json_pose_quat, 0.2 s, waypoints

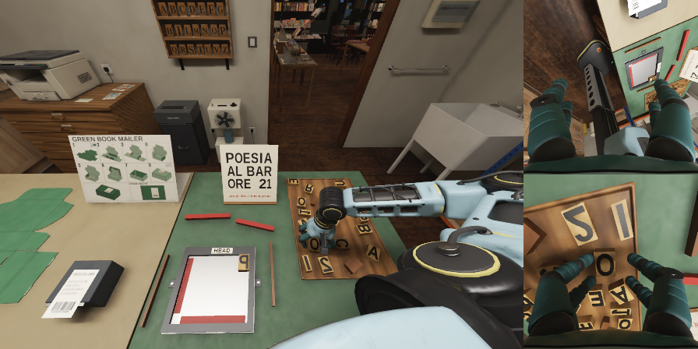R 295 -315 62, 0 0 -100, 56 83 0, 44, tips 19 -30 131, 19 30 131, -19 30 131, -19 -30 131. L 244 432 350, 0 -39 -92, 72 -64 27, 112, tips 19 66 131, 19 -66 131, -19 -66 131, -19 66 131. Base. Camera 125 -34 654, 65 -30 -70, -42 -91 0
{"right": {"position": [0.295, -0.315, 0.062], "rotation": [0.000, -0.295, -0.956, -0.002], "gripper": 0.044, "thumb": [0.019, -0.030, 0.131], "index": [0.019, 0.030, 0.131], "middle": [-0.019, 0.030, 0.131], "ring": [-0.019, -0.030, 0.131]}, "left": {"position": [0.244, 0.432, 0.350], "rotation": [0.184, 0.902, 0.382, -0.079], "gripper": 0.112, "thumb": [0.019, 0.066, 0.131], "index": [0.019, -0.066, 0.131], "middle": [-0.019, -0.066, 0.131], "ring": [-0.019, 0.066, 0.131]}, "base": [0.000, 0.000, 0.000]}

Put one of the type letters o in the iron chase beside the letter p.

{"right": {"position": [0.293, -0.325, 0.060], "rotation": [0.001, -0.300, -0.954, 0.002], "ring": [-0.019, -0.030, 0.130]}, "left": {"position": [0.245, 0.432, 0.350], "rotation": [0.183, 0.902, 0.382, -0.078]}}
